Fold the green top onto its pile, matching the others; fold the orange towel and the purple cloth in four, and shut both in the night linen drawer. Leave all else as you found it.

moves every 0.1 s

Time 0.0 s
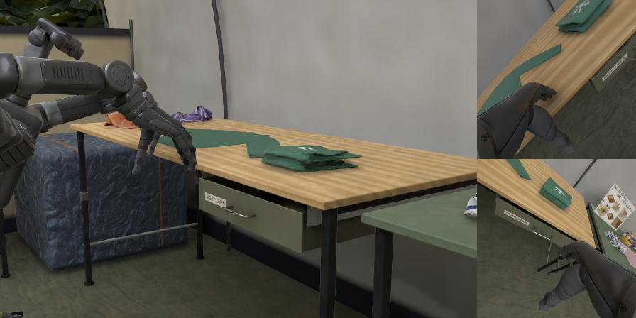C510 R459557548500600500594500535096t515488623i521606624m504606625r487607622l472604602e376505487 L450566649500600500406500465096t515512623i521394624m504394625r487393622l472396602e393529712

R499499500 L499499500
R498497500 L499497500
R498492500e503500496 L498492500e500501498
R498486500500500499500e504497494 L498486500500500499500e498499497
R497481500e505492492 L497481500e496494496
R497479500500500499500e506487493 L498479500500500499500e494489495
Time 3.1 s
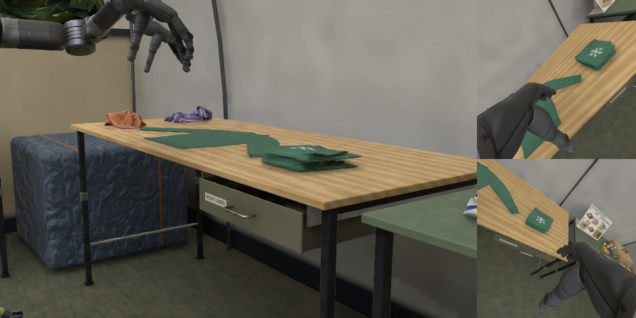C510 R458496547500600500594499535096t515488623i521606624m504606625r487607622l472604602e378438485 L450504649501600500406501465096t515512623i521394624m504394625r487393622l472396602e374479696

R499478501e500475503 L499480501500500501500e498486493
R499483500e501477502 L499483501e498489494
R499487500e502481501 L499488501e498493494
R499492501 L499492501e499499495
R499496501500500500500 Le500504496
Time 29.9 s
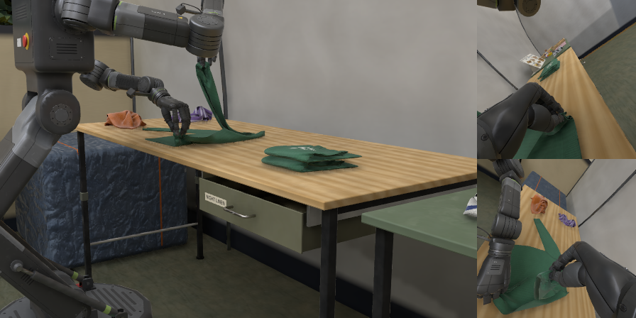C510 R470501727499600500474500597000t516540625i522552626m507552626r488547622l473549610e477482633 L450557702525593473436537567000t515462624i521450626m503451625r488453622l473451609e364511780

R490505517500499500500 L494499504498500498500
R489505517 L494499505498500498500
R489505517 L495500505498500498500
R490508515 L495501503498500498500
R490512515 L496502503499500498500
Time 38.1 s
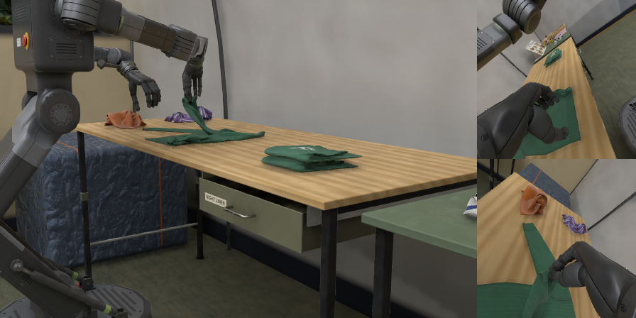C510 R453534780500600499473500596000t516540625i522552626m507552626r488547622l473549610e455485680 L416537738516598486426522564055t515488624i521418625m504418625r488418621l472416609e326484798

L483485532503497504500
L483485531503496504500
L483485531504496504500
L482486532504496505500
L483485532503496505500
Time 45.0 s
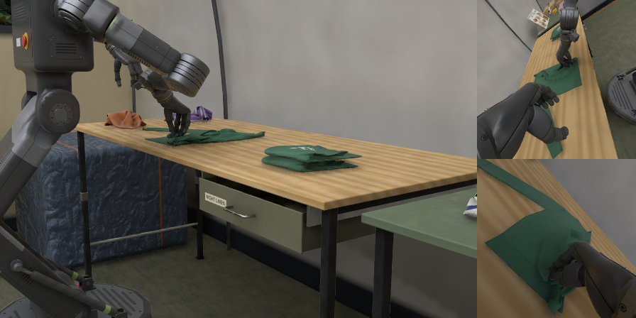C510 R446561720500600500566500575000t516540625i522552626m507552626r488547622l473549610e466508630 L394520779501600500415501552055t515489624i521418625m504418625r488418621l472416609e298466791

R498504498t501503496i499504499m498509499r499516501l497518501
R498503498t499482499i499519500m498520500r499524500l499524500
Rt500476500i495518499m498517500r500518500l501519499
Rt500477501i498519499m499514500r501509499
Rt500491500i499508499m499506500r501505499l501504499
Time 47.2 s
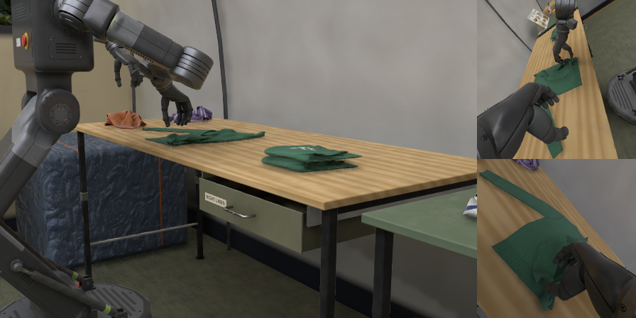C510 R445551720500600500560500580042t515519624i521575625m504575625r487575622l472577609e469504630 L394521780501600500414501551055t515488624i521418625m504418625r488418621l472417609e298466792

R491497511500487500500m500502500 L507513520501497501500t500497500i500501500m500501500
R491497511500487500500 L508512521500497500500t501491499i500505500m500504500
R490498510500487500500e503493508 L508513521500497500500t500503500i500499500m500501500
R490498510500487500500e503493509 L507513520500497500500i500499500
R491497510500487500500e503493509 L507512519501497500500
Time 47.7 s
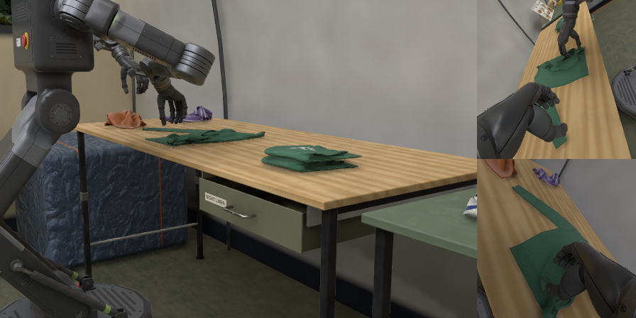C510 R440550725500600500542500591045t515517624i521576625m504577625r487577622l473579609e470501634 L397527790500600500412500547046t515482624i521422625m504421625r488420621l472418609e302469794

R490498510500488500500e502495508 L507512520501496500500
R490497510501488500500 L507512520501497500500
R490497510501487500500 L507513520500497500500e510502504
R491498510500487500500 L507513520500497500500
R491497510500487500500 L508511521501497500500
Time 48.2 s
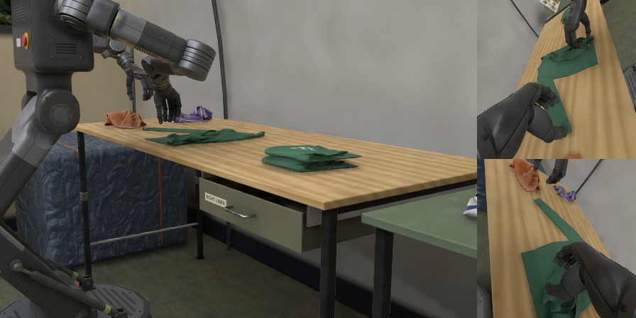C510 R435549731501600500518500598045t515517624i521576625m504577625r487577622l473579609e471498638 L401535802500600500409500542050t515485624i521421625m504420625r488420621l472418609e308471796

R490497510500487500500 L507512520501497500500
R490498510500488501500 L507513519500497500500
R490503510501487501500 L506516515500497500500
R490508510501487500500 L505519511
R491511510500487500500 L505520507501498500500
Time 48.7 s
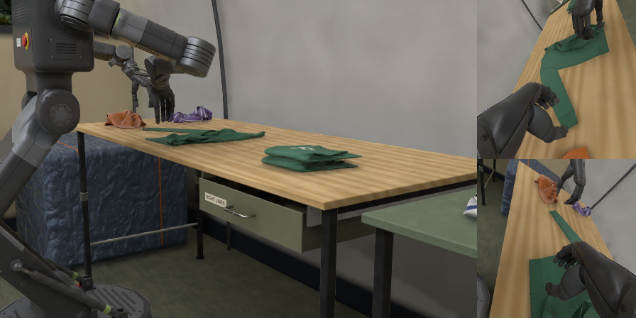C510 R429550737500600501495499600045t515517624i521576625m504577625r487577622l473579609e471496644 L404543812499600500407500538050t515485624i521421625m504420625r488420621l472418609e314475797

R490511510500486500500 L505521507501498500500
R490511510500486500500 L504521507500498500500
R490510511501486500500e497495516 L504521508500498500500
R490510511501486500500 L505521508
R491510510500487500500 L505519507501498500500
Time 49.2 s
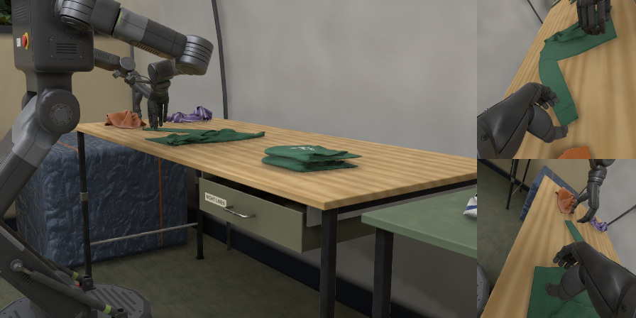C510 R424557743500600501470499595045t515517624i521577625m504577625r487577622l473579609e469495652 L407555816499600500406499534050t515485624i521421625m504420625r488420621l472418609e320480798

R494506505500492500500 L503512504
R498501501
hold
hold
hold
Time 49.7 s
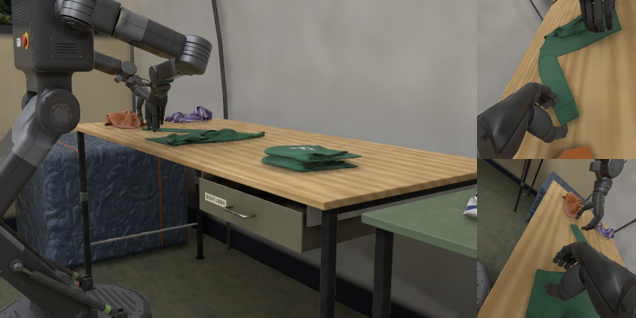C510 R423558745500600501463500593045t515517624i521576625m504577625r487577622l473579609e468495654 L408559817499600500406499533050t515485624i521421625m504420625r488420621l472418609e321482798

hold
hold
R499499498 L500498499
hold
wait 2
R499503500 L500502498
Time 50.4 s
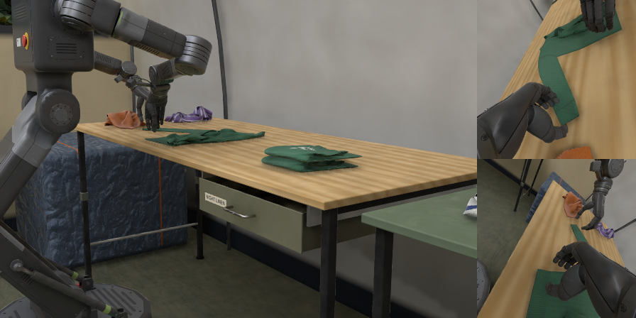C510 R423558744500600501463500593045t515517624i521576625m504577625r487577622l473579609e468495654 L408558818499600500406499533050t515485624i521421625m504420625r488420621l472418609e321482798

R498507500 L499506497
R497508500 L499508495500500499500
R498508501500499500500 L500508495
R498508501 L500507495
R498507500 L500507495
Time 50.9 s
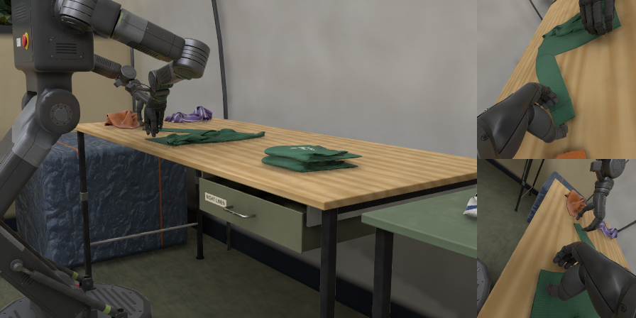C510 R422563745500600500463500593045t515517624i521577625m504577625r487577622l473579609e467497655 L408563816500600500406500533050t515485624i521421625m504420625r488420621l472418609e322483797

R499504500
R499501499500500500500
R500499499
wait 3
L500499499
R499500499 L500500499
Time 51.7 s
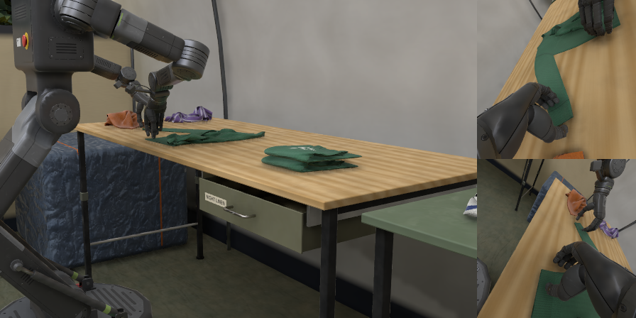C510 R421564746500600500463500593045t515517624i521576625m504577625r487577622l473579609e466498655 L408564816500600500406500533050t515485624i521421625m504420625r488420621l472418609e322484797

R499502499 L500501499
R500503499 L500502499
R500503499 L500502499
R500503498 L499502498
R500503498 L499502499
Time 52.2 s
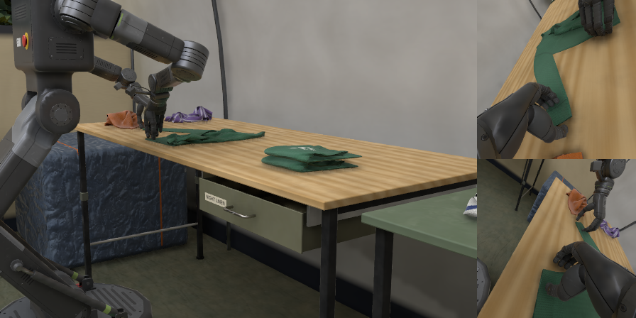C510 R421566746500600500463500593045t515517624i521577625m504577625r487577622l473579609e466499655 L408565816500600500406500533050t515485624i521421625m504420625r488420621l472418609e322485797

R500503498 L499502499
L500503499499500500500
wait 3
Rt501499501
L499503499
Lm500499501
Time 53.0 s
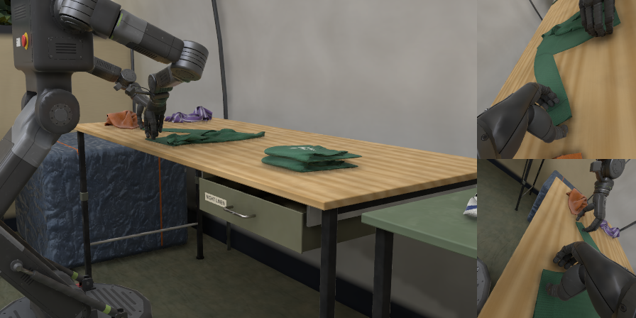C510 R421566746500600500463500593045t515517624i521576625m504577625r487577622l473579609e466499656 L408566815501600499406501533049t515485624i521421625m504421625r488420621l472418609e323486797

Lt500501500
hold
Lm500499501
Li501498500
R501504498 Li501498501
Rt501505500i500496501m500495500r500495500l500495500 Lt500495500i500504500m500504500r500505500l500505500
R501503497 L500502498
R501503496t500506500i500496500m500495500r500495500l500496500 Lt500495500i500505500m500505500r500505500l500505500
R502503496i500494500m500495500r500495500l500495500 L500502498t500496500i500505500m500504500r500505500l500505500
R501503496t500506500i500494500m500495500r500495500 L500502499t500497500i500505500m500504500r500505500l500505500
